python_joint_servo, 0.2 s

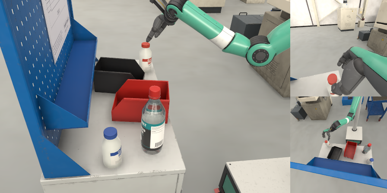R joints 23 37 81 -39 -89 95, 722 -425 202, 47 -24 -85, -46 -89 0, 68, tips 21 14 153, 30 102 155, 6 102 155. Camera 905 718 631, -11 -82 -57, -99 12 2
arm.servo_j([0.408, 0.652, 1.421, -0.683, -1.562, 1.650])
arm.gripper.move(0.068)
arm.move_thumb(0.021, 0.014, 0.153)
arm.move_index(0.030, 0.102, 0.155)
arm.move_middle(0.006, 0.102, 0.155)

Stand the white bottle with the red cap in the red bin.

arm.servo_j([0.410, 0.655, 1.394, -0.682, -1.543, 1.664])
arm.gripper.move(0.059)
arm.move_thumb(0.021, 0.020, 0.153)
arm.move_index(0.030, 0.097, 0.155)
arm.move_middle(0.006, 0.097, 0.155)
